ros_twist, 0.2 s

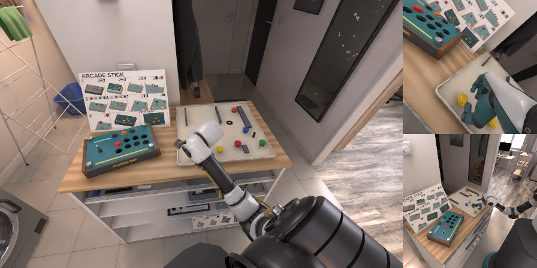R 455 -331 58, 0 0 -100, 97 -25 0, 15, tips 17 26 106, 17 69 108, 7 43 74, -10 40 66, -21 39 60. Base. Head -38 42. Camera 68 -58 611, 57 -45 -69, -61 -79 1

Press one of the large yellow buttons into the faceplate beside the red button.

twist: {linear: {x: 0.007, y: 0.004, z: -0.002}, angular: {x: 0.00, y: 0.00, z: 0.00}}
gripper: {position: 0.015}
thumb: {thumb_x: 0.000, thumb_y: 0.000, thumb_z: 0.000}
index: {index_x: 0.000, index_y: 0.000, index_z: 0.000}
middle: {middle_x: 0.000, middle_y: 0.000, middle_z: 0.000}
ring: {ring_x: 0.000, ring_y: 0.000, ring_z: 0.000}
little: {little_x: 0.000, little_y: 0.000, little_z: 0.000}
cmd_vel: {linear: {x: 0.001, y: 0.003}, angular: {z: 0.00}}
head: {pan: 0.00, tilt: 0.00}
